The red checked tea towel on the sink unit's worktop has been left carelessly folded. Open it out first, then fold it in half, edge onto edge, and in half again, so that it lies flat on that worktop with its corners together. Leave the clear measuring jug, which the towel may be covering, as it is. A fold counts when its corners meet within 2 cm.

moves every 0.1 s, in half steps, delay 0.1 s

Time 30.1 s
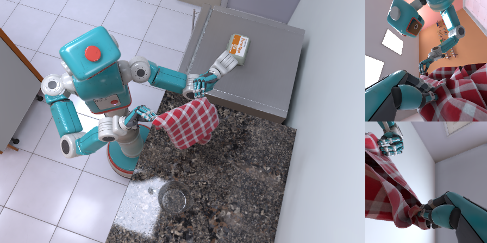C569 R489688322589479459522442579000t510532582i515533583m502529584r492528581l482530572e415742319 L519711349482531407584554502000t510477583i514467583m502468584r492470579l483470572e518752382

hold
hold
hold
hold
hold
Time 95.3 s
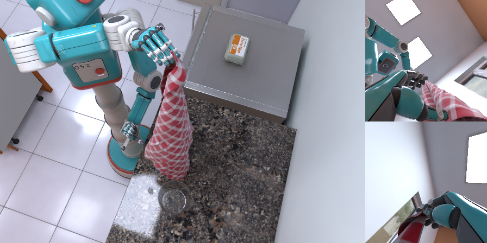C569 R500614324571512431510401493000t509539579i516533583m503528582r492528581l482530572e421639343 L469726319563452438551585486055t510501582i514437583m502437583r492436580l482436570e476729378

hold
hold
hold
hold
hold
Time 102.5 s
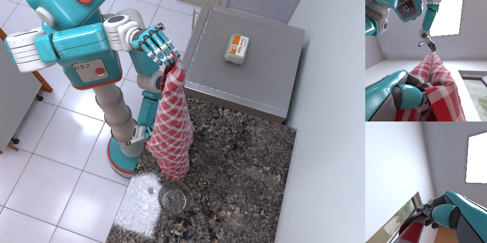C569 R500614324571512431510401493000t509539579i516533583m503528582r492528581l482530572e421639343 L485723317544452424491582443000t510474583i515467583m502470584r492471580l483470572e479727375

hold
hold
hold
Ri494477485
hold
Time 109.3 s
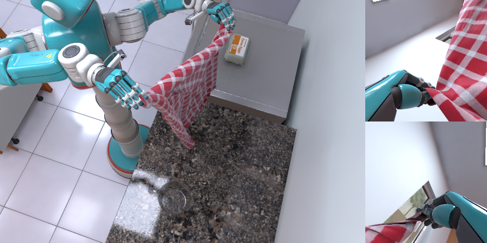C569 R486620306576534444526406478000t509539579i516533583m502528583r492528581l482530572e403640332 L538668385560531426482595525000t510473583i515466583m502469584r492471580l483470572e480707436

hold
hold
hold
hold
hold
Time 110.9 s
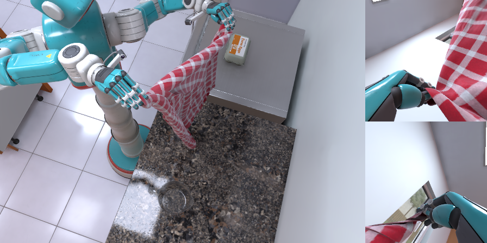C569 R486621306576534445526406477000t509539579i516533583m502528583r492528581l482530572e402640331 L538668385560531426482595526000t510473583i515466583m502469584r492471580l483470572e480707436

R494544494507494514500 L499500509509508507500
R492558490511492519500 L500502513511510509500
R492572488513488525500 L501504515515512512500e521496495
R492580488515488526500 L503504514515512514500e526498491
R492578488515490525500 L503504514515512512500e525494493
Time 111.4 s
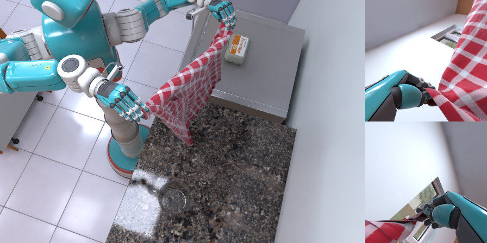C569 R485635303572551454543414472000t509539579i516533583m502529583r492528581l482530572e399643329 L539669387551543425477590536000t509472583i515466583m502469584r492471580l483470572e484706436

R492570490512490521500 L503502514512510511500e520490497
R494552494508492516500 L500502513510508509500e516492499
R495532498506494513500 L499500509506504506500e512494498
R496516499 L498500505503502503500e508498497
R494504502
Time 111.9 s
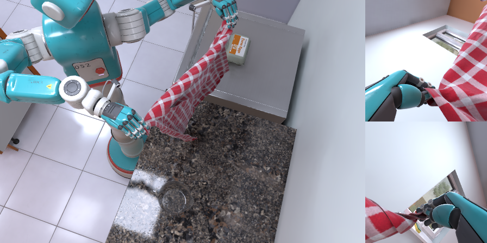C569 R484650301566566464558425469000t509540579i516533583m502529583r492528581l482530572e398644328 L540670389541553426472585546000t509472582i515466583m502469584r492471580l483470572e487704435

hold
hold
hold
hold
hold
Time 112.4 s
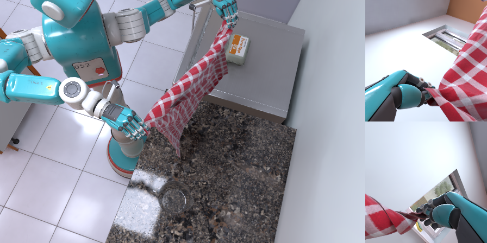C569 R484650301566566464558425469000t509540579i516533583m502529583r492528581l482530572e398644328 L540670389541554426472584546000t509472582i515466583m502469584r492471580l483470572e487704435

R499500503
hold
hold
hold
hold
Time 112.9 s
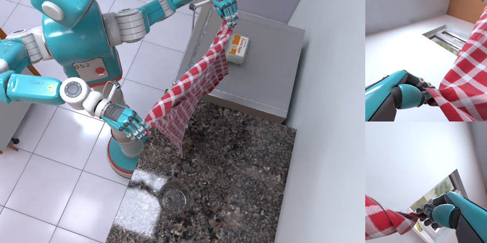C569 R485651301566566464558425469000t509540579i516533583m502529583r492528581l482530572e398644327 L540670389541554426472584546000t509472582i515466583m502469584r492471580l483470572e487704435

hold
hold
hold
hold
hold
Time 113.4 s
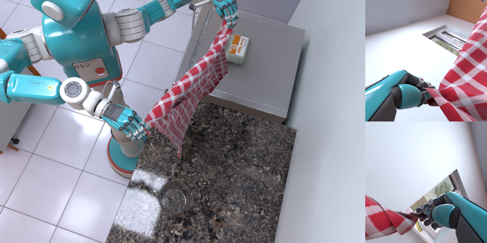C569 R485651301566566464558425469000t509540579i516533583m502529583r492528581l482530572e398644327 L540670389541554426472584546000t509472582i515466583m502469584r492471580l483470572e487704435

hold
hold
hold
hold
hold
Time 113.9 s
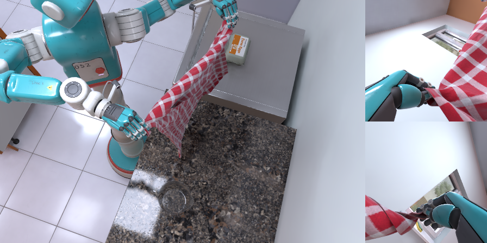C569 R485651301566566464558425469000t509540579i516533583m502529583r492528581l482530572e398644327 L540670389541554426472584546000t509472582i515466583m502469584r492471580l483470572e487704435

hold
hold
hold
hold
hold
hold
hold
hold
hold
hold
hold
hold
hold
Ri494476484
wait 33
R517498475499508496500 L525498468506504500500e539490484
R537498447495514491500 L555496432513508502500e574472470
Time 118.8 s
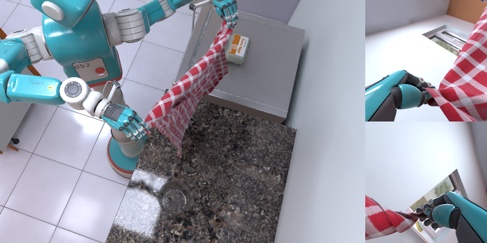C569 R485650300566566463558425468000t509540579i516533583m502529583r492528581l482530572e400645327 L540670389541554426472584546000t509472582i515466583m502469584r492471580l483470572e490704434

R555504426494518487500i494476484 L579498409514506504500e587460459
R559506418490520484500 L583498404514502504500e584458448
R547508429490518484500 L568502415515502506500
R525508455494510489500 L538508445515504507500
R506520481497500497500e537540504 L512522473518504509500t507464471
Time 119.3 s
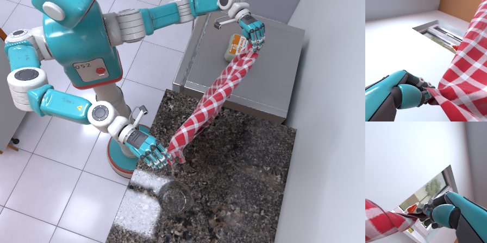C569 R500652281566556450544417466000t509540579i516534583m502528583r492528581l482530572e420656328 L560672366535565432471576558000t509472582i515466583m502469584r492471580l483470572e508693423

R493542498501492504500e514540491 L497544492520504508500
R485598505510486516500e490548478 L492600503528506514500
R477678512522478533500e472570467 L488688508537504521500
R457718528527470541500e451576462 L465742522540506524500
R424704549528464539500e420556464 L424738543532510521500
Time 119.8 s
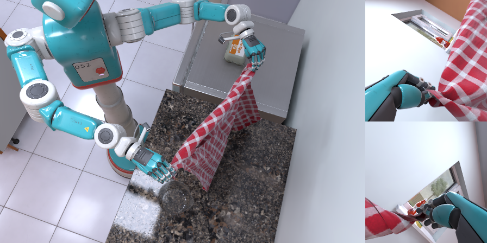C569 R498680281562570464560428465000t509540579i516533583m502529583r492528581l482530572e414671321 L559702365522584450465555576000t509471582i515466583m502469584r492471580l483470572e503699426

R394676566529464534500 L384714563523514517500
R376656583526468527500 L352698581520514514500
R375644592520474523500 L335688591520514514500e369548520
R390632591512480517500 L333678592523512511500t507464472e381526511
R406618583506484513500 L342666588524512509500e401518496
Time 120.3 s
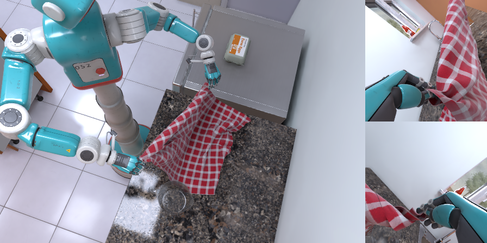C569 R470723300547588496584453473000t509540579i516533583m502529583r492528581l482530572e387687318 L525756384505594467469533589000t509471582i515466583m502469585r492471580l483470572e471714433

R422598574503490508500 L359646581523514505500
R435576563499494504500 L374624569520516504500
R454556543495500504500 L398598554515518501500e471516478
R471538527494502502500i494478485 L429572539510516499500e495514485
R487520513 L464540523e503508490
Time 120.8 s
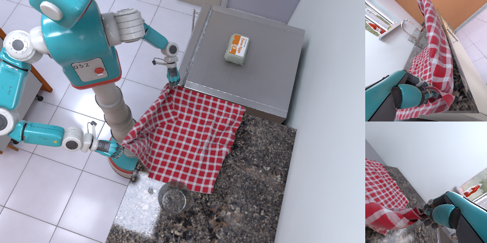C569 R453745315542591498588458478000t509540579i515532583m502529583r492528581l482530572e373702327 L492789401498598483480517597000t509471582i515466583m502469585r492471580l483470572e459719427

R498506505 L491514510504504499500
hold
R501498502
L501498502
L499498503
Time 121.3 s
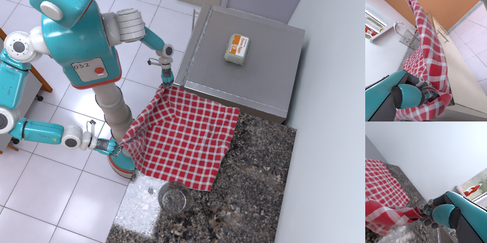C569 R452746316542591497588458478000t509540579i516532583m502529583r492528581l482530572e373703328 L489793403499599485483514597000t509471582i515466583m502469585r492471580l483470572e459719427

hold
R501498504
hold
hold
hold
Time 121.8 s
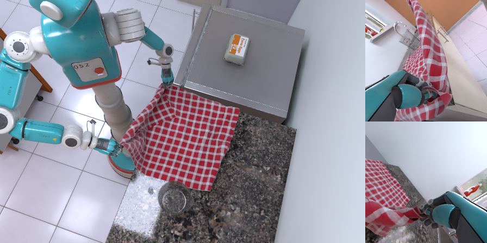C569 R453746317542591497588458478000t509540579i516532583m502529583r492528581l482530572e373703328 L489792403499599485483514597000t509471582i515466583m502469585r492471580l483470572e459719427

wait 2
E499514
E495540
E491567
E489580
E490571
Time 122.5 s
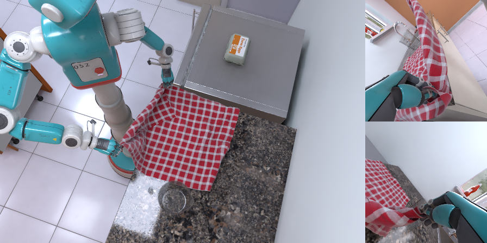C569 R453746317542591497588458478000t509540579i516532583m502529583r492528581l482530572e373703328 L489792403499599485483514597000t509471582i515466583m502469585r492471580l483470572e459719427

hold
hold
hold
hold
hold
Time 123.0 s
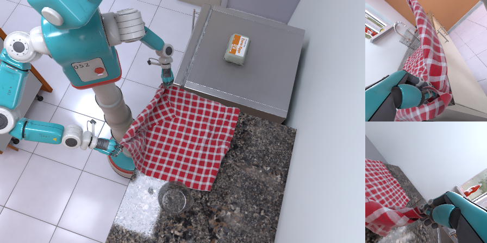C569 R453746317542591497588458478000t509540579i516532583m502529583r492528581l482530572e373703328 L489792403499599485483514597000t509471582i515466583m502469585r492471580l483470572e459719427

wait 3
Lt507466474i496523486m503513491r499500501l499499500
Lt504479487i498512494m501502497r498492502l497493501
Lt501503499i499493500m500487499r497479502l497482502
Lt501522500i500481499m500479498r500478500l499478500
Lt502524500i500480499m501479498r501481499
Li500483499r502493498
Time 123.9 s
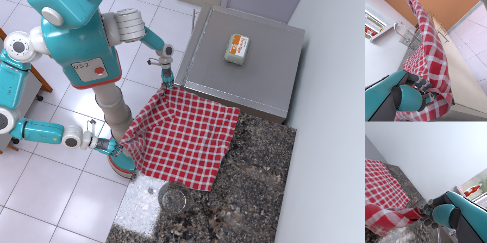C569 R453746317542591497588458478000t509540579i516532583m502529583r492528581l482530572e373703328 L489792403499599485483514597024t510485582i514451583m502451583r490450581l480450573e459719427

Lt500509500i500494500m501494500r501495499l501494499
Lt500502500i500499500m500499500
hold
Lm500501500
hold
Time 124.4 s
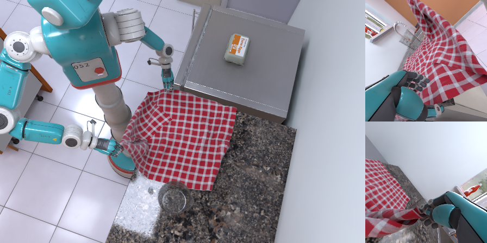C569 R453746316542591497588458478000t509540579i516532583m502529583r492528581l482530572e373703328 L489792403499599485483514598038t510493582i514445583m503445583r491445580l481444572e459719427

hold
hold
hold
L501502502
L503502503
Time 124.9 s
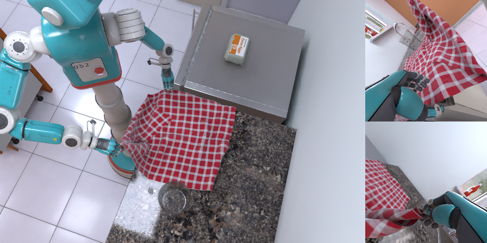C569 R453746317542591497588458478000t509540579i516532583m502529583r492528581l482530572e373703328 L489793403499599485483514598038t510493582i514445583m503446583r491445580l482444572e459719427

hold
hold
hold
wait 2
L502488506497500499500t500502500i500498500m500498500r500498500l500498500
L506472509496500500500t500513500i500487500m500486500r500486500l500490497
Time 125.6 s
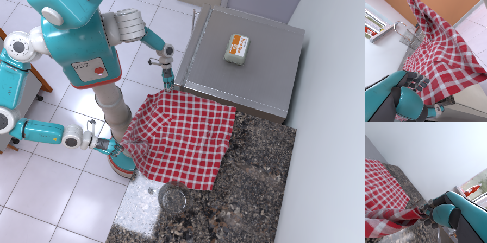C569 R453746317542591497588458478000t509540579i516532583m502529583r492528581l482530572e373703328 L490793403499599485483515597038t510493582i514445583m503445583r491445580l482444572e460719427

L512450514493502499500t500514499i500488500m500485500l500490496
L521432515492502497500l500492496
L534424504493502492500t500505499i500496499r500495499l500495497
L545424488491502489500
Ri494478485 L552428473492502486500
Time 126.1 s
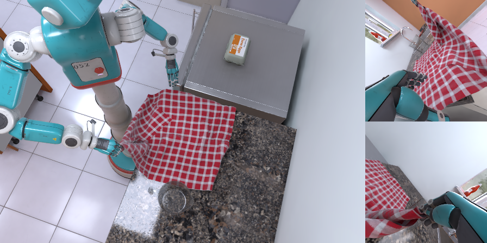C569 R453746317542591497588458478000t509540579i516532583m502529583r492528581l482530572e373703328 L497775404504598478486522596063t510508581i514431582m503431583r491430580l482434569e458711435

L556434462493500483500
L559438459494500481500
L560440456494500481500
L560440456497500482500
L558440457495500483500
